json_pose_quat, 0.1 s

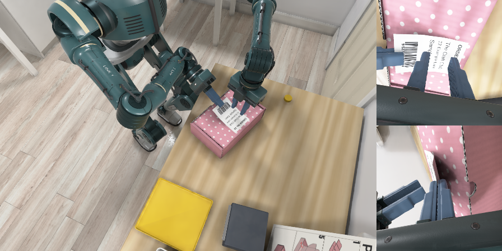R 454 -10 101, 91 -6 -42, -42 2 -91, 0. L 522 7 124, -2 -16 -99, 100 -7 -1, 28. Base. Camera 723 -426 865, -34 32 -88, 74 67 -4
{"right": {"position": [0.454, -0.010, 0.101], "rotation": [0.368, -0.578, 0.612, -0.394], "gripper": 0.000}, "left": {"position": [0.522, 0.007, 0.124], "rotation": [0.052, 0.727, 0.681, -0.065], "gripper": 0.028}, "base": [0.000, 0.000, 0.000]}

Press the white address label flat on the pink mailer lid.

{"right": {"position": [0.453, -0.010, 0.095]}, "left": {"position": [0.521, -0.010, 0.096], "rotation": [0.054, 0.728, 0.681, -0.062]}}
